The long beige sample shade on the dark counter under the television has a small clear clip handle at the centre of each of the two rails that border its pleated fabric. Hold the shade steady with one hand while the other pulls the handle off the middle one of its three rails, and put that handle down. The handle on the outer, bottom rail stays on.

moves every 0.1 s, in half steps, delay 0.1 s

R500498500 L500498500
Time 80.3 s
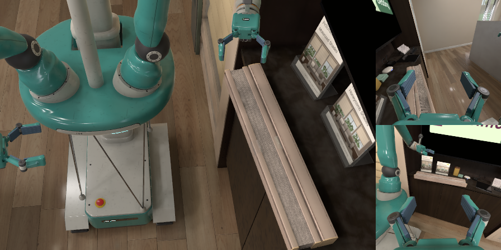C556 R419716382595513529531481407096e355678430 L539706441485517403402513517096e487658488

R504502501498500499500 L503502497502498501500
R512506502494502500500 L511510493506496502500
R524516503485504500500 L521522486514492502500
R538526506476506497500 L533536477520486504500
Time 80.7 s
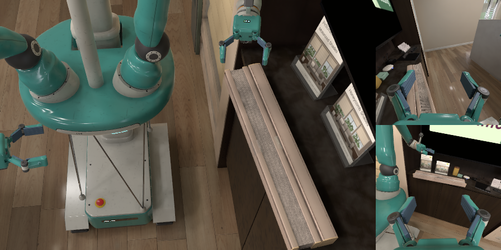C556 R421717382595514528530478407096e355678430 L540708439487520403402511515096e487658489

R548534507470508495500 L541546469525480506500
R553540506466510495500 L547554465529478507500
R554540507463510497500 L548556463531478508500
R555540505465510497500 L549556463531478508500
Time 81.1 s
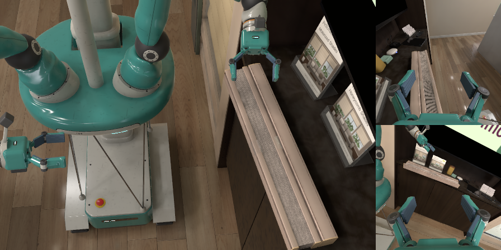C556 R432725383597516518524456414096e357677430 L549719432499538408400505503096e488659492

R557542505465510497500 L549556463532476506500
R556542507463510497500 L549558463534476506500
R554540507463508497500 L546554466531478508500
R554540507463508497500 L546550468527480507500
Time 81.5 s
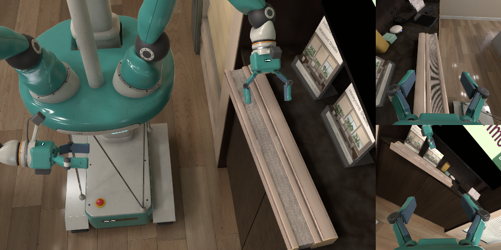C556 R446736384598517506516431429096e363677428 L561733423511561422401500486096e498661494

R557542505464510495500 L536538474522484505500
R557542505464510495500 L523524482514488502500
R554540507463510497500 L513512493508494501500
R554538507463510497500
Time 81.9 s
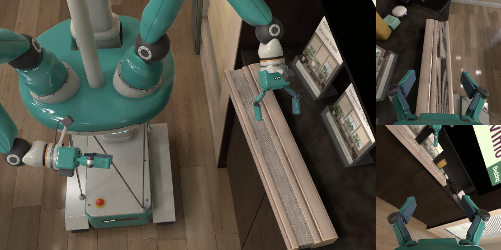C556 R457744385599514496510416447096e369680423 L566740418516570430403500478096e504662492

R556540507464510495500
R554540507464510495500
R554540507463510497500
R556540507463510497500
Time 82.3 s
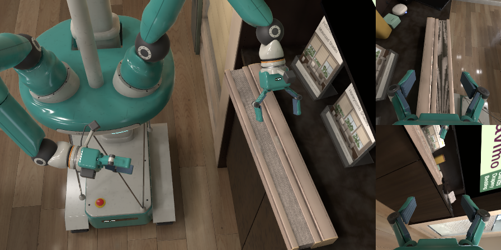C556 R470755387598508485504404474096e383687415 L566740418516571431403500478096e505662492

R553538506466508495500 L500498500
R549534505468508496500
R539526504475508498500
R526516504484506499500
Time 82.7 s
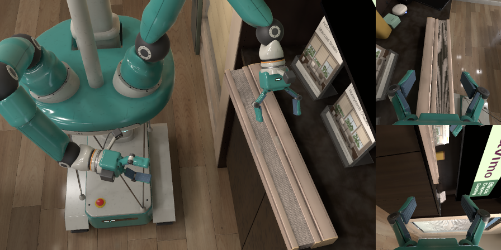C556 R480762388598502478501400494096e393695410 L566740418516571431403500478096e505662492

R511508504490502499500
hold
hold
hold
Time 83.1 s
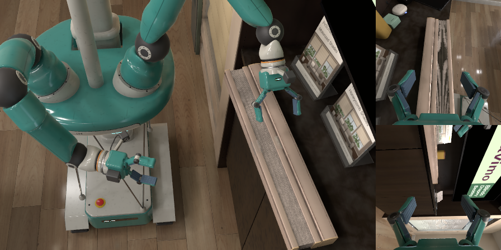C556 R483764388597500477500400500096e397698409 L566740418516571431403500478096e505662492

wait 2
R500496500
R500494500 L499496502
L499494502
R501496503
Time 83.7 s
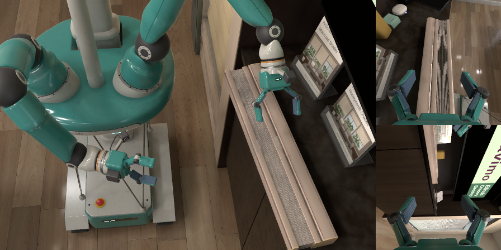C556 R483764388597500477500400500096e397698409 L566740418516571431403500478096e504662492

hold
hold
L503508499500498500460
L505520497500498500460
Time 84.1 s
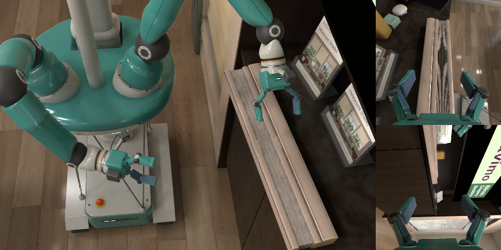C556 R483764388597500477500400500096e397698410 L567740418516571431403500477096e505662492

L508534494500500500460
L511544493
L511548493500498500460
L508546494500498500460
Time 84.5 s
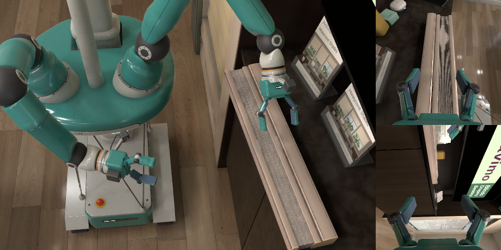C556 R483764388597500477500400500096e397698410 L568748417516571431403500477073e509664489

L503542497500500500464
L500538500
L500530500
L499522502
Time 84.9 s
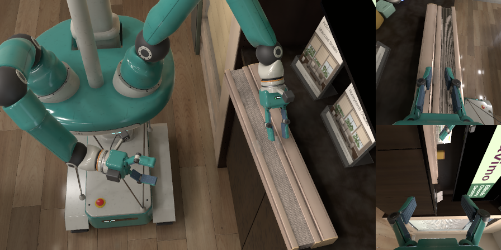C556 R483764388597500477500400500096e397698410 L569758416516571431403500477030e516667486

L499514502
L500508500
L500502500
hold
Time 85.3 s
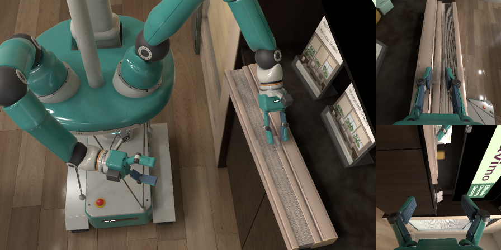C556 R483764388597500477500400500096e397698410 L569761416517571431403500477030e518668485

hold
L500500500500500500470
hold
hold
L499500502
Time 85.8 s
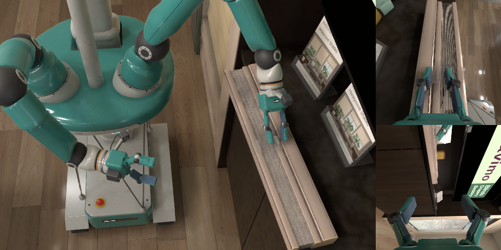C556 R483764388597500477500400500096e397698409 L569761416517571431403500476022e518668485

hold
hold
hold
hold
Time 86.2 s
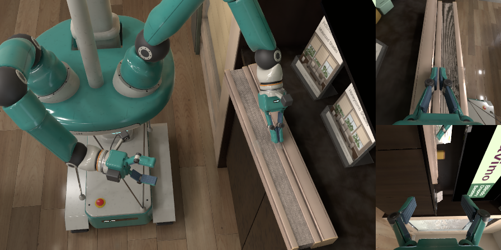C556 R483764388597500477500400500096e397698410 L569761416517571431403500477003e518668485

hold
hold
L502492501
L502484501
L504470501
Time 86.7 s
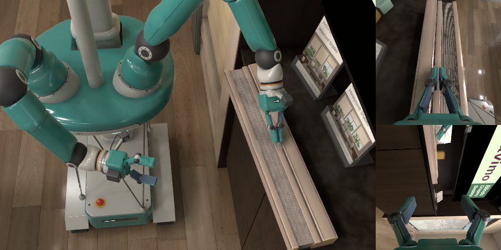C556 R483764388597500477500400500096e397698410 L569761416516571431403500477002e518668485

L505460504
L503460505
L503470503
hold
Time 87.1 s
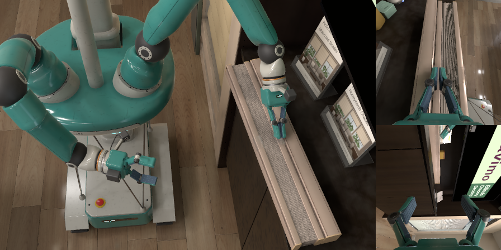C556 R483764388597500477500400500096e397698410 L570754417516571432403500477002e514666487

hold
hold
L499492504
hold
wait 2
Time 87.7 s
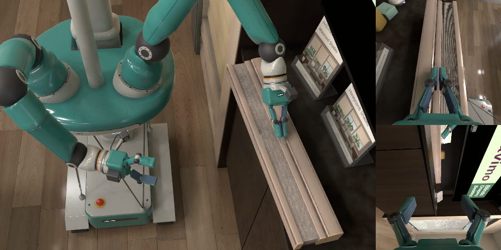C556 R483764388597500477500400500096e397698410 L570754416516571431403500477002e514666487

R497498501500500500489 L490492499
L478492495498502499500
L459490491498506499500
L444488486498510499500
R499496502 L424486480500512500500
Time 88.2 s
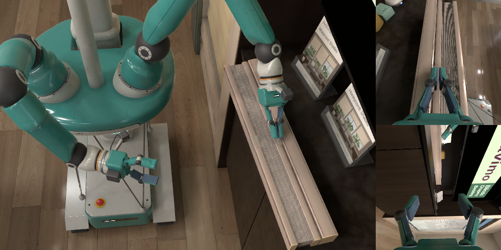C556 R483764388597500477501400500085e397698409 L566754415515571431402500478002e512666487

L412486474500514500500
L405488470498518499500
L404488465498522499500
L406490460500524500500
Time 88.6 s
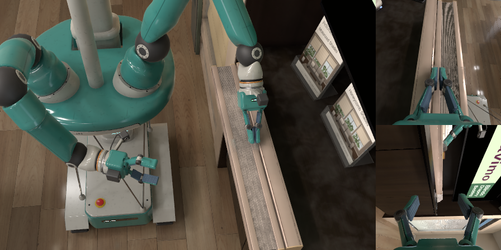C556 R483764388597500477500400500085e397698410 L548752409508571430401500489002e507663490

L408492458499526502500
L413492458497528501500
L418492459498528499500
L431492466498524499500
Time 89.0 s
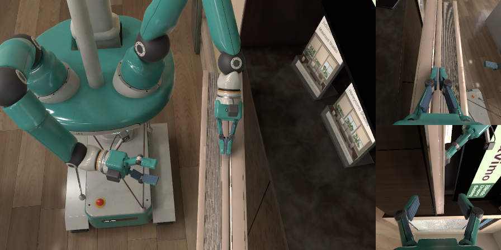C556 R483764388597500477501400500085e397698410 L528752400495571430400500508002e507663490

L444494472499518502500
R506496500 L464492482499512502500
R516496497 L478492491498508499500
R540496492 L490492497498504499500
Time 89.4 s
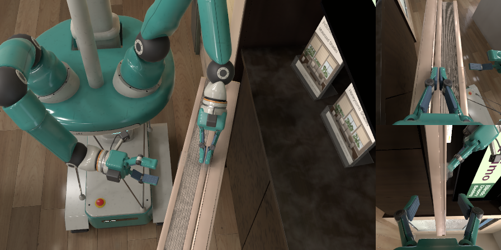C556 R483764388597500477500400500085e398698410 L515752393485571431402500522002e509664486

R562496488
R576498484
R579498483
R569496486
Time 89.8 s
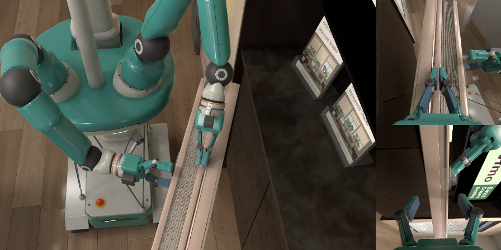C556 R495764385597500477500400500085e406700411 L514752393483571431403500523002e509664486

R557496491
R538498493
R522496497
R509496499
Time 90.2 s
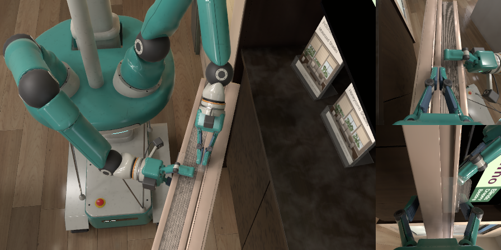C556 R509764382597500477500400500085e415704413 L514752393483571431403500523002e509664486

hold
hold
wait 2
R499496502501500498460
R499498502501500498460
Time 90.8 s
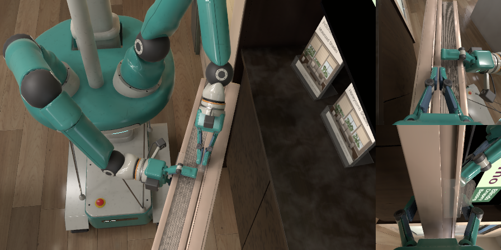C556 R509763381597500477500400500085e416704413 L514752393483571431403500523002e509664486

R499498502500500500460
R499496502500500500460
R499496502500500500460
R499496502500500500460
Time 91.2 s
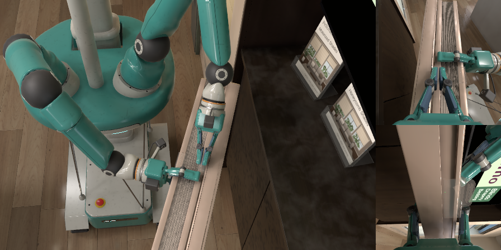C556 R509763381597500477500400500044e416704413 L514752393484571431403500523003e509664486

R499498502500500500460
R499498502500500500490
R499498502500500500490
R499498502500500500490
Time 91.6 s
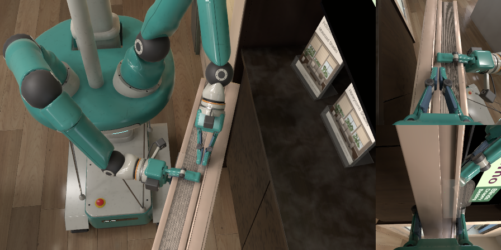C556 R509763381597500477500400500044e416704413 L514752393484571431403500523003e509664486

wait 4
L499488502
L499484502
L499480502
L499476502
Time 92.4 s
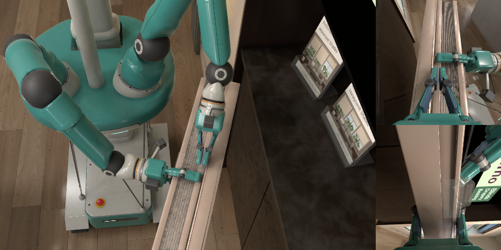C556 R509763381597499477499400500044e416704413 L514751393484571432403500523003e509664486

L501474504
R499496502 L500478506
L499480504
L499480504
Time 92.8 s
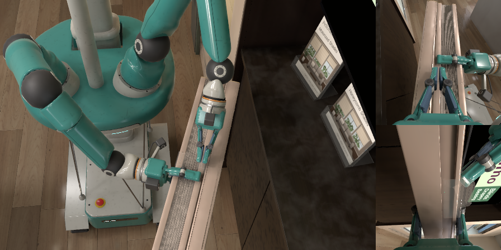C556 R509762382597498477498400500044e416704413 L514749393483571432403500523003e508663488

hold
hold
hold
L501492503497500503500
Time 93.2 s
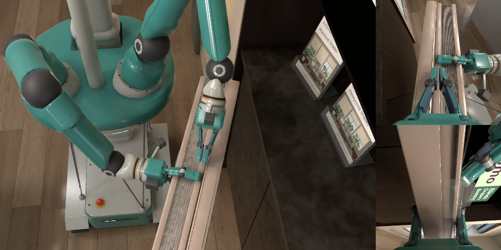C556 R509762382597498477498400500044e416704413 L514748393483571432403500523003e508663488

L503500503498500508500
L508504502500500513500
L508506502504500520500
L510502501506498527500
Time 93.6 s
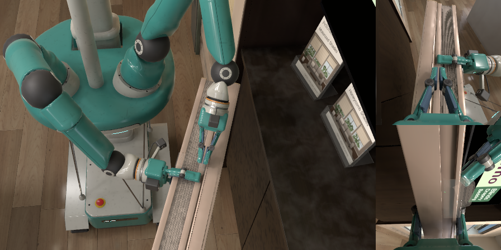C556 R509764381597500477500400500044e416704413 L515750392478570433403492524003e509664486

L510498501506498533500
L511494499507500536500
L511494499506500533500
L508496501503498522500
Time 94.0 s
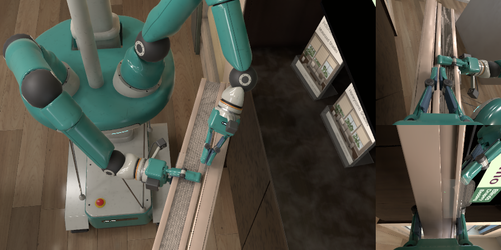C556 R510764381597501477501400500044e416704413 L517750392460567437408467523003e514667480

L504496501501498509500
L499494504497498489500
L494496505494498473500
L492496504492500466500
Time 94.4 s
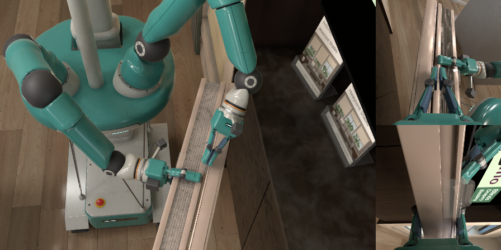C556 R510764381597501477501400500044e416704413 L518750392462567436408469522003e514667480

L492496504491500463500
L494498505491500463500
L494496505492500466500
R497492501501500498500 L497490503495500477500
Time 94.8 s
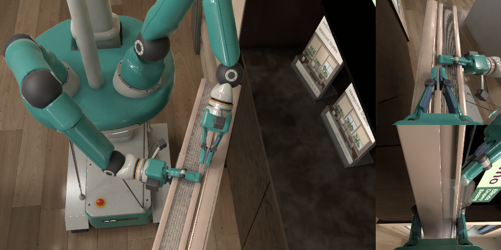C556 R509764381597501477501400500044e416704413 L516750392478570432403492523002e510665484

L499484504497500489500
L501482503
L501484503
L499488502
